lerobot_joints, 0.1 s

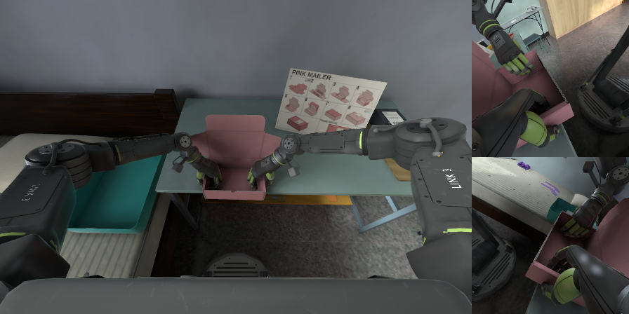R joints 83 32 -122 83 133 -39 -63, 420 -103 815, -21 -6 -98, 3 100 -7, 23, tips 16 31 123, 21 68 124, 4 69 124, -13 70 122, -27 70 110. L joints 70 33 -102 76 114 -56 -59, 426 116 804, -23 13 -96, 6 99 12, 22, tips 16 -30 123, 21 -65 125, 4 -69 125, -13 -67 122, -28 -70 109. Torso joints 474. Base. Head 0 53. Camera 98 1 1434, 60 0 -80, 0 -100 0
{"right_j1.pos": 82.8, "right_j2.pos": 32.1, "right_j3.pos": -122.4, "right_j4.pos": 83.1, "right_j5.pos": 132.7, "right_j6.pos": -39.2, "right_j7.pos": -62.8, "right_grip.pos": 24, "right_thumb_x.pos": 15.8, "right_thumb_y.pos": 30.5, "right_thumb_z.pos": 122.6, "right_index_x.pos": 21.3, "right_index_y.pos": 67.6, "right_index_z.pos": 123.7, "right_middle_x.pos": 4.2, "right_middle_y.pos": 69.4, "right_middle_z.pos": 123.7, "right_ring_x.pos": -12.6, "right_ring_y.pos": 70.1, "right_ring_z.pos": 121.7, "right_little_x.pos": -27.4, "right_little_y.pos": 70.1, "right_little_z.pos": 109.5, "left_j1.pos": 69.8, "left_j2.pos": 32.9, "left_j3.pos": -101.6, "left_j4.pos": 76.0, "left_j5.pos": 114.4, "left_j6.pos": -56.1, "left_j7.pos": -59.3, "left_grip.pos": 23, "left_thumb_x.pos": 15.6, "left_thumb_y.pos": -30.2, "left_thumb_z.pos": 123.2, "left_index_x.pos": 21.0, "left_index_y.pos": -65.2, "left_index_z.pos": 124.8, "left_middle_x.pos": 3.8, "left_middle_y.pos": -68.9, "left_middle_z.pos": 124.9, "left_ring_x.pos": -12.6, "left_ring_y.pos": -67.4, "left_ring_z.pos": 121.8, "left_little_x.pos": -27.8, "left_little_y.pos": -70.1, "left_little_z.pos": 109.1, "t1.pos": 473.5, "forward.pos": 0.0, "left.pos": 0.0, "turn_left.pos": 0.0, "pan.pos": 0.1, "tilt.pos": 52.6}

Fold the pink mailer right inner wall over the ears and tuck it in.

{"right_j1.pos": 82.2, "right_j2.pos": 31.3, "right_j3.pos": -122.6, "right_j4.pos": 82.6, "right_j5.pos": 132.3, "right_j6.pos": -38.4, "right_j7.pos": -62.5, "right_grip.pos": 18, "right_thumb_x.pos": 16.3, "right_thumb_y.pos": 39.0, "right_thumb_z.pos": 121.1, "right_index_x.pos": 20.8, "right_index_y.pos": 64.3, "right_index_z.pos": 123.8, "right_middle_x.pos": 4.2, "right_middle_y.pos": 67.1, "right_middle_z.pos": 124.3, "right_ring_x.pos": -12.5, "right_ring_y.pos": 68.3, "right_ring_z.pos": 121.2, "right_little_x.pos": -27.4, "right_little_y.pos": 67.6, "right_little_z.pos": 109.5, "left_j1.pos": 69.2, "left_j2.pos": 34.0, "left_j3.pos": -101.1, "left_j4.pos": 77.0, "left_j5.pos": 114.5, "left_j6.pos": -55.0, "left_j7.pos": -59.9, "left_grip.pos": 29, "left_thumb_x.pos": 14.6, "left_thumb_y.pos": -22.0, "left_thumb_z.pos": 124.4, "left_index_x.pos": 21.0, "left_index_y.pos": -62.9, "left_index_z.pos": 125.1, "left_middle_x.pos": 3.7, "left_middle_y.pos": -64.9, "left_middle_z.pos": 125.2, "left_ring_x.pos": -12.6, "left_ring_y.pos": -62.6, "left_ring_z.pos": 121.8, "left_little_x.pos": -27.8, "left_little_y.pos": -65.1, "left_little_z.pos": 109.1, "t1.pos": 473.5, "forward.pos": 0.0, "left.pos": -0.1, "turn_left.pos": 0.0, "pan.pos": 0.1, "tilt.pos": 52.6}
